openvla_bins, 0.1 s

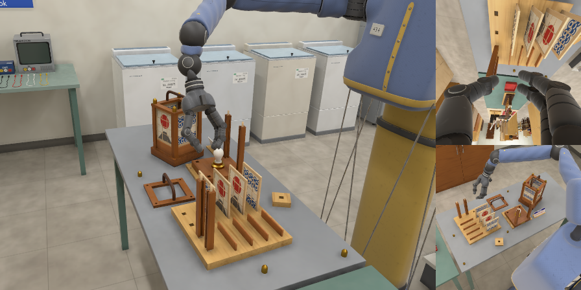R -34 -1 1214, 22 98 -3, 88 -18 44, 37, tips 0 -31 176, 15 29 178, -15 29 178. Base. Camera 1620, 4 -91 -42

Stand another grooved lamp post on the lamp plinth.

124 138 111 128 130 129 63 128 128 128 128 128 128 128 128 128 128 128 128
